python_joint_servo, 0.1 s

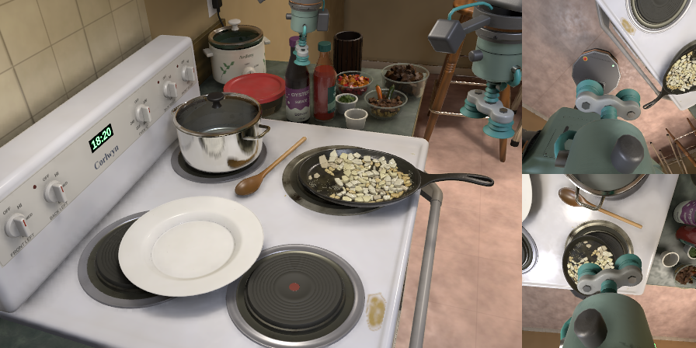R joints 145 10 -51 74 -53 -61 15, 534 -533 1176, 8 -3 -100, -22 -97 2, 40. L joints 158 -14 49 68 69 -82 -19, 457 -32 1279, 0 0 -100, 0 -100 0, 40. Torso joints 654. Camera 807 414 1583, -14 -80 -58, -97 22 -7
right.servo_j([2.532, 0.167, -0.885, 1.290, -0.917, -1.059, 0.267])
right.gripper.move(0.040)
left.servo_j([2.758, -0.241, 0.853, 1.193, 1.208, -1.424, -0.335])
left.gripper.move(0.040)
torso.move(0.654)

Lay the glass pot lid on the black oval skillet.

right.servo_j([2.450, 0.271, -0.761, 1.078, -0.812, -1.106, 0.393])
left.servo_j([2.757, -0.243, 0.849, 1.190, 1.206, -1.427, -0.336])
